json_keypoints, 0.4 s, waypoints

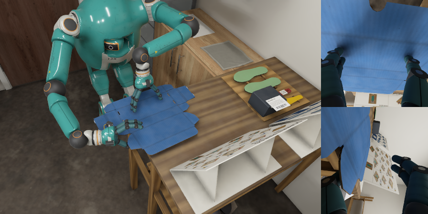R 713 -155 915, 34 94 -1, -17 8 98, 80, tips 0 -52 145, 12 45 147, -12 45 147. L 545 -30 878, 32 0 -95, -6 100 -2, 126, tips 0 76 145, 12 -75 146, -12 -74 147. Base. Camera 1222 -403 1716, -56 37 -74, 49 87 7
{"right": {"points": [671.9, -267.9, 916.6, 721.5, -158.9, 865.7, 704.0, -151.2, 964.3], "thumb": [0.0, -52.3, 144.9], "index": [11.5, 45.2, 146.8], "middle": [-11.5, 45.2, 146.8]}, "left": {"points": [507.2, -29.4, 992.2, 540.4, 43.4, 876.7, 549.7, -102.4, 880.0], "thumb": [0.0, 75.7, 144.9], "index": [11.5, -74.7, 146.0], "middle": [-11.5, -74.2, 146.5]}, "base": [0.0, 0.0, 0.000]}

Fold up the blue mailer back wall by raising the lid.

{"right": {"points": [668.6, -265.7, 947.6, 712.0, -151.1, 915.4, 691.9, -150.2, 994.2], "thumb": [0.0, -42.2, 145.5], "index": [11.5, 45.6, 146.8], "middle": [-11.5, 45.6, 146.8]}, "left": {"points": [469.6, -30.0, 968.6, 534.4, 39.9, 868.0, 543.7, -98.5, 873.7], "thumb": [0.0, 70.7, 147.9], "index": [11.5, -72.8, 147.1], "middle": [-11.5, -74.0, 146.6]}, "base": [0.1, 0.4, 0.000]}
